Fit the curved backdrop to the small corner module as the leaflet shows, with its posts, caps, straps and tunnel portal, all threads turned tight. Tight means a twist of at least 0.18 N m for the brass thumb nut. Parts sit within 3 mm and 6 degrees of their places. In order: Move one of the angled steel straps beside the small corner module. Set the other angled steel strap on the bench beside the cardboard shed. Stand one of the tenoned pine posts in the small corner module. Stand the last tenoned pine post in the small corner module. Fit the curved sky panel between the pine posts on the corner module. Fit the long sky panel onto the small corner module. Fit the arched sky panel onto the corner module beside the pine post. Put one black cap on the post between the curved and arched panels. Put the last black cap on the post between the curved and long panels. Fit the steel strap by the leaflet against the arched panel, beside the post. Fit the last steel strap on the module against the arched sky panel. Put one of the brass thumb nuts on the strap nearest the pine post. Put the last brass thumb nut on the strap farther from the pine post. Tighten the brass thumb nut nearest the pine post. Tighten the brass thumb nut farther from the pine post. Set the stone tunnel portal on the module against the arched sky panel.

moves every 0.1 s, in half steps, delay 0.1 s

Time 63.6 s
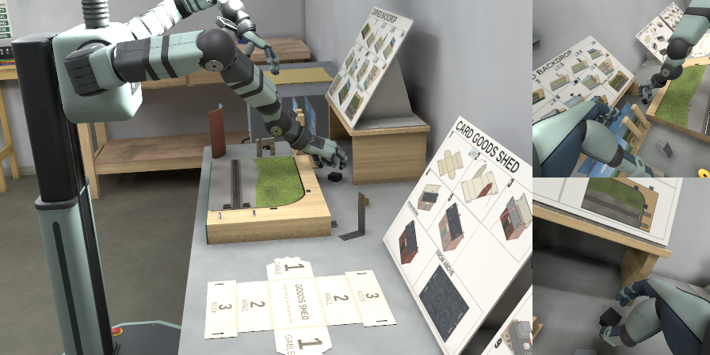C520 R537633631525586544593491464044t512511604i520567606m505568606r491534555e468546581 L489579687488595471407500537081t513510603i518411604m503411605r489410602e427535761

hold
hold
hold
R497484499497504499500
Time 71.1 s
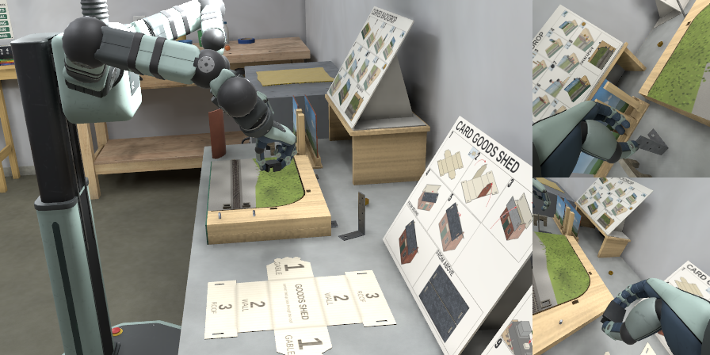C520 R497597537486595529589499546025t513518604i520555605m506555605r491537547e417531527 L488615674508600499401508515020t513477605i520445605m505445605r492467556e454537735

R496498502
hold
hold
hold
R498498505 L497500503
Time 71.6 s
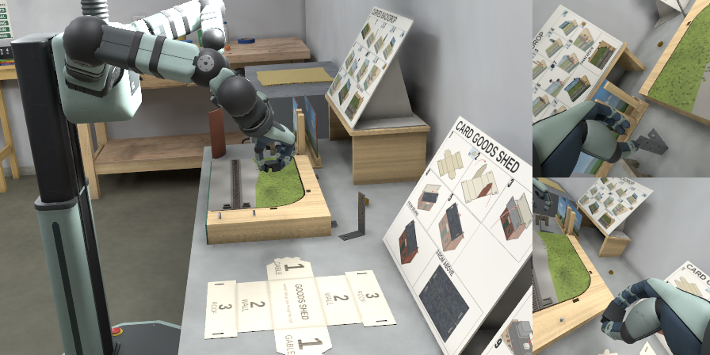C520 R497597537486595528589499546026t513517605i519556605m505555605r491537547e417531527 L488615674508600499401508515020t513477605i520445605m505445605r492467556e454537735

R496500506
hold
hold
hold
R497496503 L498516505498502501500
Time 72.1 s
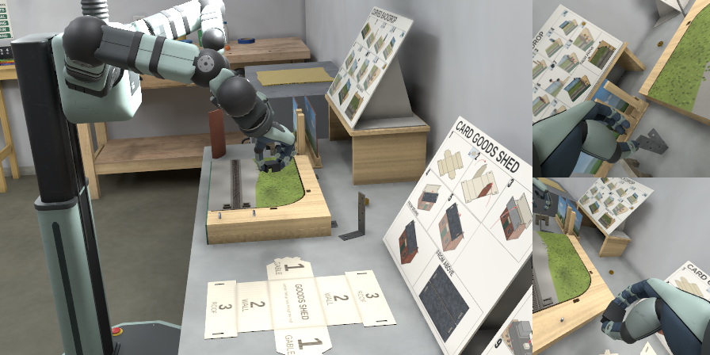C520 R497598537486595528589499546026t513517605i519556605m505555605r491537547e417531527 L488615674508600499401508515020t513477605i520445605m505445605r492467556e454537735

L499532507498506501500
L499536507
L498530505
L496516502
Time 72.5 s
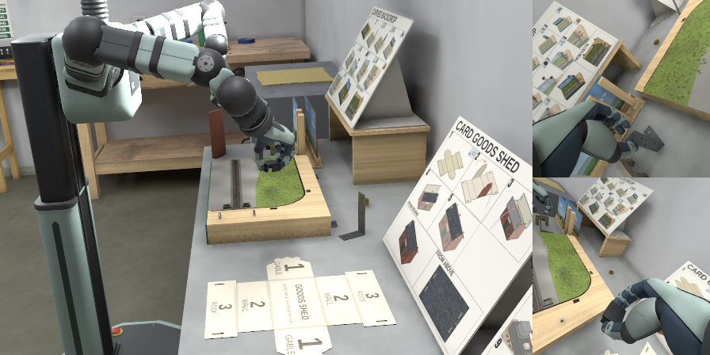C520 R497597538486595528589499546026t513517605i519556605m505555605r491537547e417531527 L488621675508600499402508517020t513477605i520445605m505445605r492467556e454543738

hold
L498500501
hold
hold
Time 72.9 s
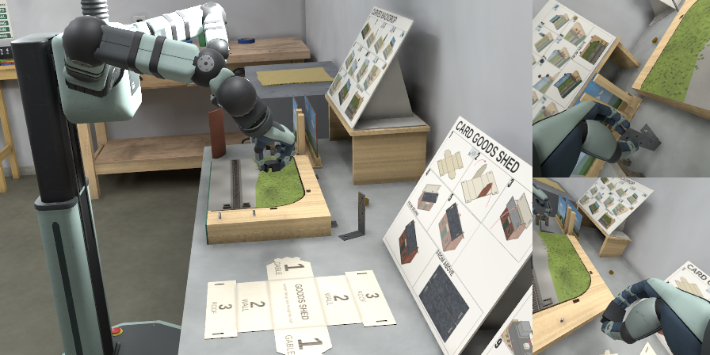C520 R497597537486595528589499546026t513517605i519556605m505555605r491537547e417531527 L488623675508600499402508517020t513477605i520445605m505445605r492467556e454544738

Lt500497500i500501500m500501500
Lt500494500i500504500m500504500
hold
L496498502t500495500i500504500m500504500
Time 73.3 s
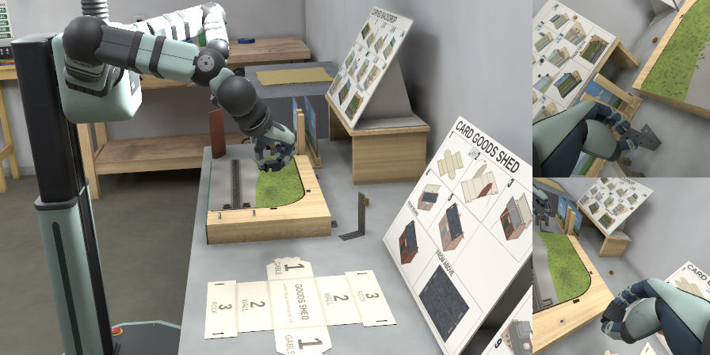C520 R497597537486595528589499546026t513517605i519556605m505555605r491537547e417531527 L488623675508600498402508517013t513473605i520447605m505447605r492467556e454544738

Lt500495500i500505500m500504500
Lt500495500m500504500
Lt500495500i500505500m500504500
Lt500495500i500505500m500504500
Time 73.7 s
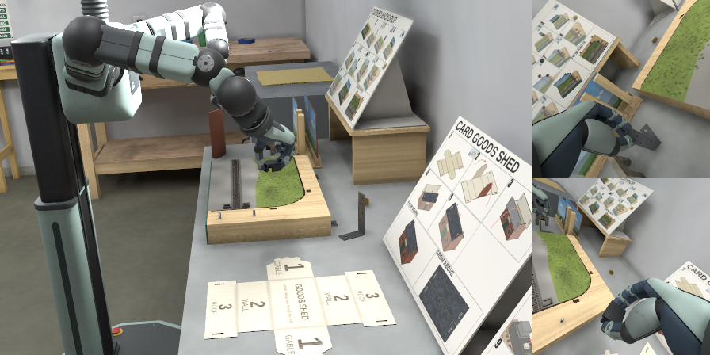C520 R497597537486595528589499546026t513517605i519556605m505555605r491537547e417531527 L488623675508600498402508517003t513468605i520452605m505452605r492467556e454544738

Lt500495500i500505500m500504500
Rt500509498 Lt500499500i500503500m500505500
Lt500496498i500502499m500501499
Lt501491496i499504498m500502498r500499498
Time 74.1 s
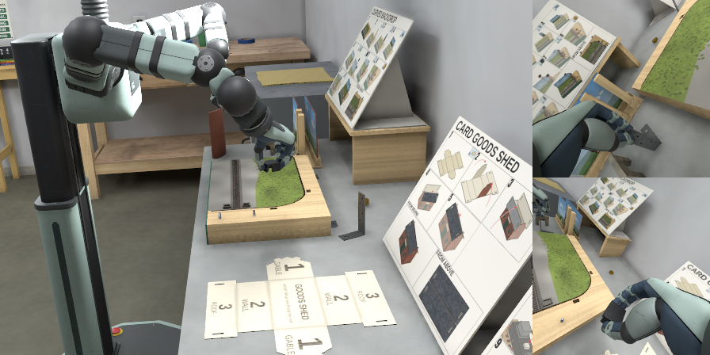C520 R497597537486595528589499546026t513517605i519556605m505555605r491537547e417531527 L488623675508600498402508517000t513467605i520455606m505455606r492467556e454544738

Lt501486495i499505498m499503498r500500497
Lm499505498
Lr500500498
Li498506497m500506497r500500498
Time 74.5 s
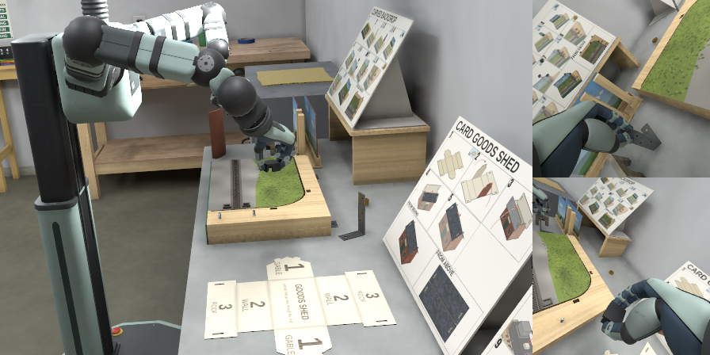C520 R497597537486595528589499546026t513517605i519555605m505555605r491537547e417531527 L488623675508600498402508517000t513465605i520455606m505454605r492466553e454544738

Lr500500498
Lr500500498
hold
Li499506498r500502499
hold
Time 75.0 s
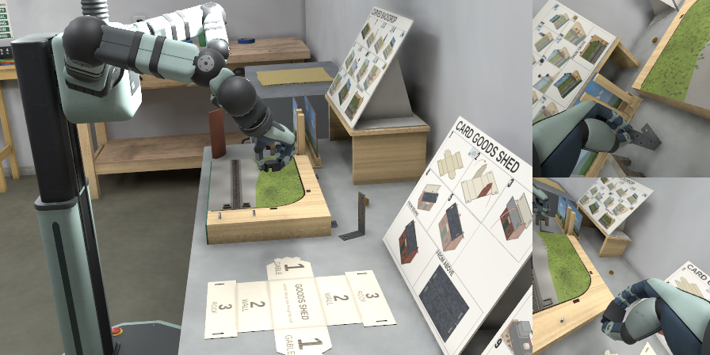C520 R497597537486595528589499546026t513517605i519555605m505555605r491537547e417531527 L488623675508600498402508517000t513465605i520455605m505454605r492468550e454544738

Lr500502499
hold
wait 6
L498474501
L498448501
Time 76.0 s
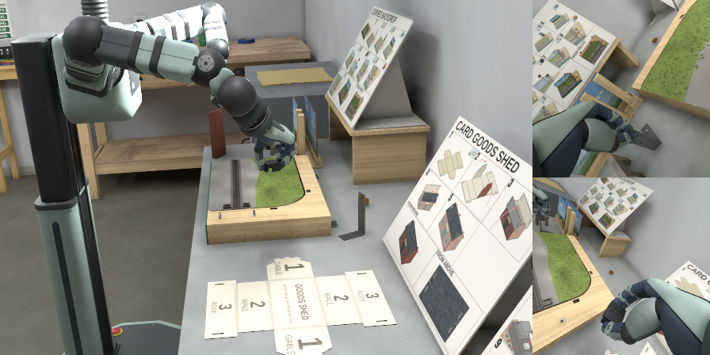C520 R497597537486595528589499546026t513517605i519555605m505555605r491537547e417531527 L488621675508600499402508517000t513465605i520455605m505454605r492468549e454542738

R496498502 L496428502
L496420502e482454508
L496428502
L496448502
